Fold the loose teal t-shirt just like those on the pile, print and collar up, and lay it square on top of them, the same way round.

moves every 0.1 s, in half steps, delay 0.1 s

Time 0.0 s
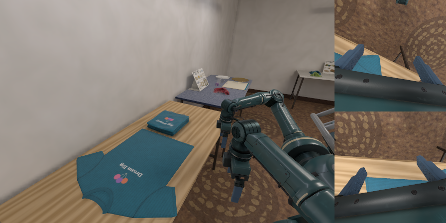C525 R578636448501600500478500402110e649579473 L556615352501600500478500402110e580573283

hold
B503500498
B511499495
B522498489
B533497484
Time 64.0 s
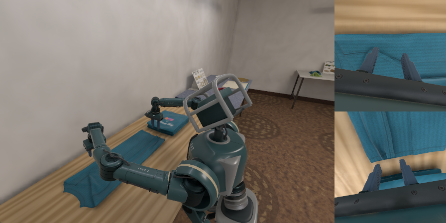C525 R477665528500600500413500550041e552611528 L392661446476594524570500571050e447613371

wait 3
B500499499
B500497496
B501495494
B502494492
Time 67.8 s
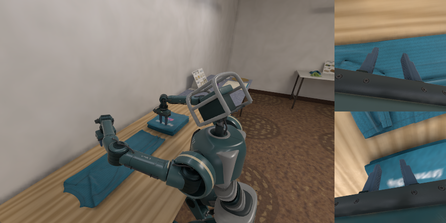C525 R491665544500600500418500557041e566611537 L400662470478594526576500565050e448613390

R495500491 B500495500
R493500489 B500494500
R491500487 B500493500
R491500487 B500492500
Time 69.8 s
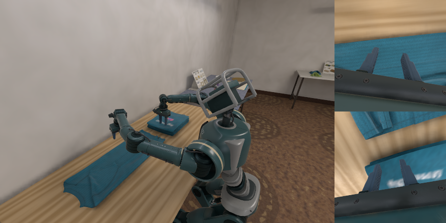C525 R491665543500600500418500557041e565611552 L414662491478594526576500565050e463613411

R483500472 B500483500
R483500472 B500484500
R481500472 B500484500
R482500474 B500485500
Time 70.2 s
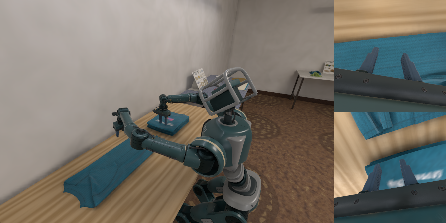C525 R491665543500600500418500557041e564610555 L419662497478594526576500565050e467613417

R484500476 B500485501
R484500476 B500486500
R484500476 B500486500
R484500478 B500487500
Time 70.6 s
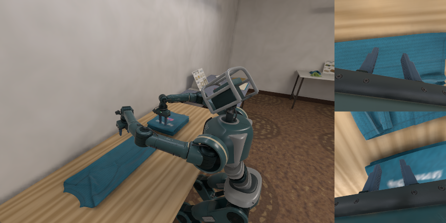C525 R490664543500600500418500557041e564610558 L422662502478594526576500565050e471613422

R486500479 B500488501
R488500481 B500489500
R488500483 B500489500
R489500485 B500490500
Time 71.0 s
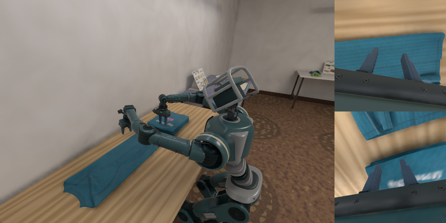C525 R490665543500600500418500557041e563610559 L425662506478594526576500565050e474613427

R491500487 B500492500
R491500489 B500493500
R493500489 B500494500
R495500491 B500495500
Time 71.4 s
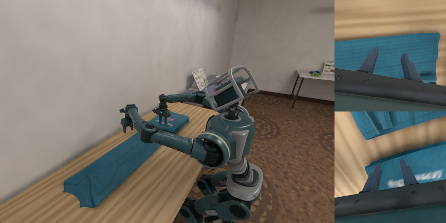C525 R490665543500600500418500557041e563611560 L427662510478594526576500565050e476613430

R497500494 B500496500
R496500496
hold
hold
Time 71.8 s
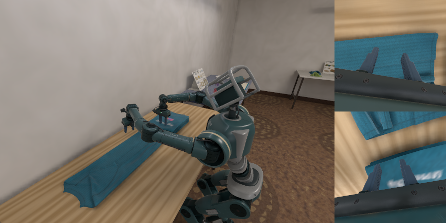C525 R490665543500600500418500557041e563611561 L428662511478594526576500565050e477613431

hold
hold
R499500492500508502500 L503500506
R498500484499516506500 L507500515502500502500
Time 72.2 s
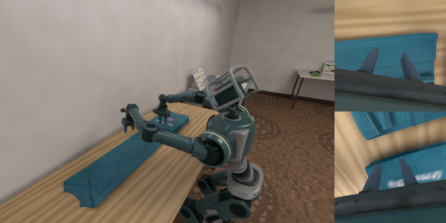C525 R490665543500600500418500557041e563611561 L428662511478594526576500565050e477613431

R496500478497522510500 L508500523504502502500
R496500474497528510500 L509502527504502502497
R497500472497530510500 L511502529502502502500
R494500473497530512500 L511502529504502502500
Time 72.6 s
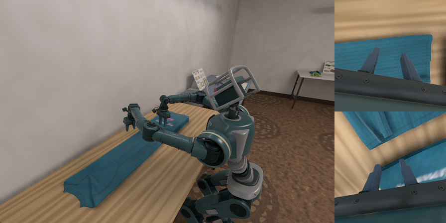C525 R489665537493600499430496571041e564610562 L430662516477593528577500564047e478613434

R496502476497530512500 L511502529504502502500
R496502476497530512500 L509502527504502504500
R496502478499530512500 L509502527
R496502480497528510500 L511504529504502502500
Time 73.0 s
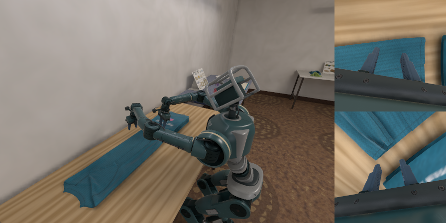C525 R488665532484599500449492586041e565610563 L432662522475592531578500563047e479614438

R496502480497528510500 L511506529504502502500
R496502482497530512500 L511506527504502502500
R496502482497530512500 L511506527504502502500
R498502484497530510500 L511506529504502502497
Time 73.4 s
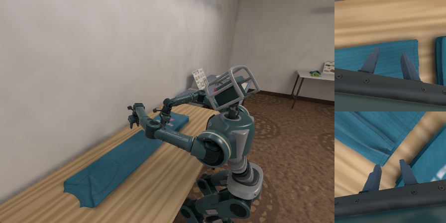C525 R487665528476597503470490595041e566609563 L435663528474591533578500562047e480615442

R498502484499530510500 L511506529504502502500
R495504487499530512500 L509506527504502504500
R495504487497530512500 L511508527504502504500
R497506488497528512500 L511510527
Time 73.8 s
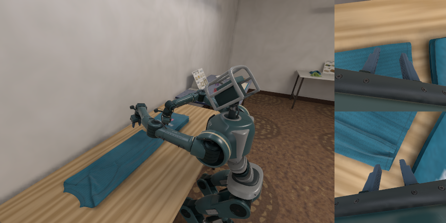C525 R487666524469595508493490599041e565608562 L437665535472589536579500561044e482616446

R497508490495522510500 L511512529504502502500
R497512490495516510500 L511516529
R497522490495512512500 L511526527502502502497
R499532490493510511500 L511532527502504502496
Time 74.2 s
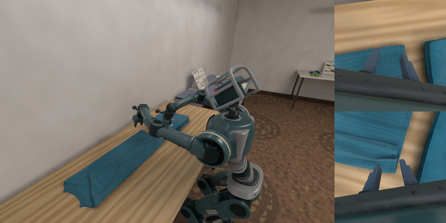C525 R486668522463592510510493599041e565609562 L440668541472588538580500560044e484618450

R497540494493508509500e505518509 L511540527504504502500
R497542494493506509500e500520504 L511542527
R497534494495506508500 L508534521502502502500
R498522496497504506500 L507520513
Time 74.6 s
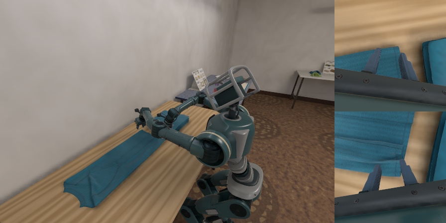C525 R485677520457590508516499599041e566613563 L442677547471587540581500558040e487623455

R500510498 L504510504
L500504502
R500500500
hold
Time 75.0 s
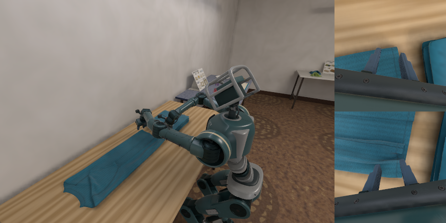C525 R485679520455589508517500599041e566615564 L443679548471587541582500558040e488624457

R500502500
R500512500 L502512498
R500526500 L500524498
R498532500 L500534496
R498532498 L500532498
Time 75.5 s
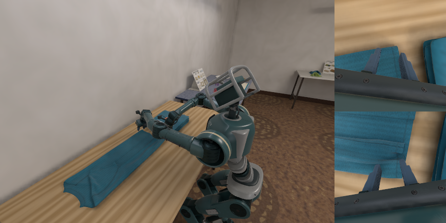C525 R485681520455589508517500599041e565616564 L443681548471587541582500558040e488626457

R500526498 L500526498
R500520500 L500518498
R500512502500502500497 L500512500
R500508500 L498510500
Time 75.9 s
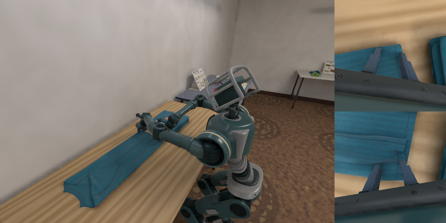C525 R485687520455589508517500599041e564620563 L443687547471587541582500558040e488629456

R500506500 L500506500
hold
hold
R500504500498498500493 L500502500500500500490
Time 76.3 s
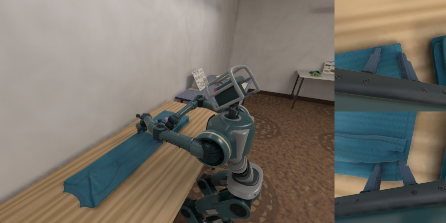C525 R485688520455589508518500598038e564620563 L443688547471586541582500558040e488629457

L500502500500500500490
hold
hold
R502504500500500500491 L498502500500500500493
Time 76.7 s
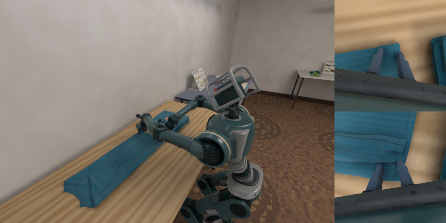C525 R485688520455589507517500599031e564620563 L443688547471586541582500558031e488629456

hold
hold
L500502500
R500504500500500498493 L500502500500500500491
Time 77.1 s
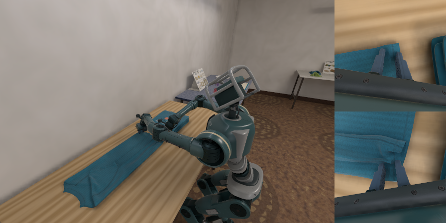C525 R485688520455589508517500599022e565620564 L443688547471586541582500558024e488629456

hold
hold
hold
R500502500498502500492 L500502500498500500494
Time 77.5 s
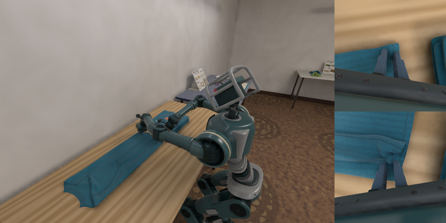C525 R485688520455589508517500599016e564620563 L443688547471586541582500558015e488629456

hold
R502504500500500500500
hold
hold
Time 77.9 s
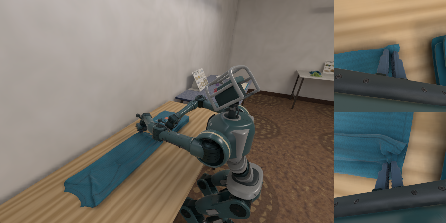C525 R485688520455589508517500598007e564620563 L443688547471587541582501558008e488629457

R500502500500500498495 L500502500500500500495
hold
hold
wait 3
R500496500 L498496500
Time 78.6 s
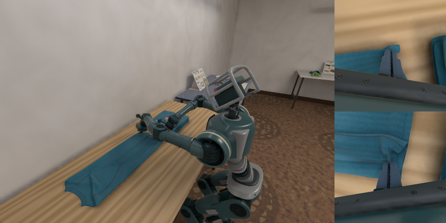C525 R485688520455589508517500598003e564620563 L443688547471587541582501558003e488629456

R500490498 L496488498
R498480496 L496478496
R497472494 L496470496
R495466491 L495466493
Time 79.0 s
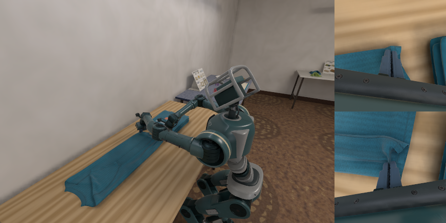C525 R485685519456589508517500598003e564619563 L443685546471587541582501558003e488628456

R495464489 L495464491
R495460487e495474491 L493460491
R495456485e497470492 L491456489
R496452484 L489454487
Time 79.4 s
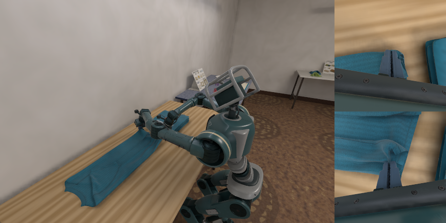C525 R484677517455589508518500598003e563615562 L441676545471587541582501558003e486624453

R494450483 L489450485
R492452483 L490452483
R492454481 L488454483
R490456479 L486456483
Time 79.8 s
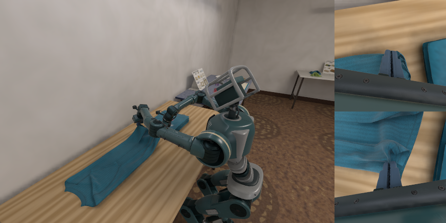C525 R482666513456589508517500598003e562609559 L439666541471587541582501558003e484618450

R490456477 L486456481
R488460477 L486460479
R488460477 L486462479
R490470481 L488470481
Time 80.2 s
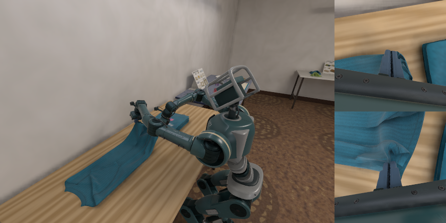C525 R480657508456589508518500598003e560605555 L435657537471587541582501558003e483614447

R493480487 L493480487
R497492494 L497490494
R500498498
hold
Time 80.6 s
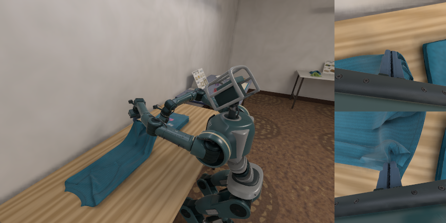C525 R479653506456589508517500598003e558603552 L434653534471587541582501557003e482612444

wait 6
B500501500
B500503500
B499506500
B499510500
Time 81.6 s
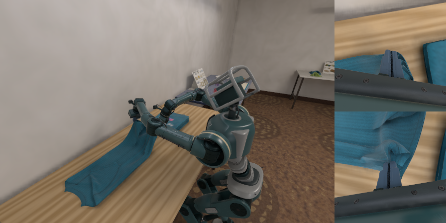C525 R478653505455589508518500598003e558603552 L434653534471587541582501558003e482612444

B499514500
B499517500
B499519500
B498522500
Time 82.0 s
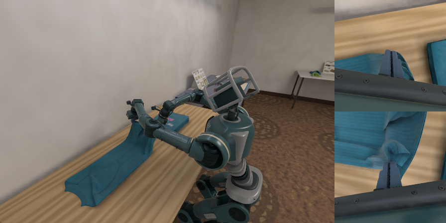C525 R476653500455589508518500598003e555603547 L431653529471587541582501558003e479612439

B498525500
B498528500
B498530500
B497532500
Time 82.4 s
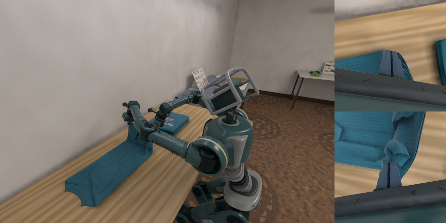C525 R470653491455589508518500598003e550603538 L426653520471587541582501558003e474612430

B497533500
B497535500
B497537500
B497538500
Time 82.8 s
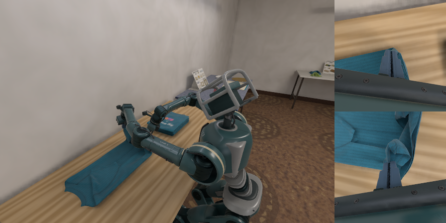C525 R463653478455589508518500598003e542603525 L418653507471587541582501558003e466612417

B497538501
B497539501
B497539500
B497539500
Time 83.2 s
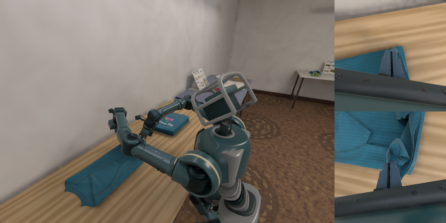C525 R454653464455589508517500598003e534603511 L410653492471587541582501558003e458612402

B497538500
B497537500
B497536500
B498535500
